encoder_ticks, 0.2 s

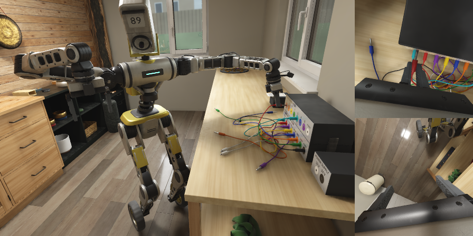R joints -6 108 26 121 -65 97 -142, 314 -344 260, 0 0 -100, 0 100 0, 110. L joints 91 78 -91 82 79 -81 -129, 458 546 126, 17 18 -97, 72 -69 0, 12. Torso joints 354. Base. Camera 1064 -433 507, -80 47 -38, 53 85 -6
1982,3272,2347,3426,1313,3155,429,110,3078,2931,1016,2978,2944,1131,581,12,354,0,0,2048

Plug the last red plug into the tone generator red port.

1980,3274,2347,3425,1314,3153,429,110,3074,2907,1019,2923,2949,1136,550,0,354,0,0,2048
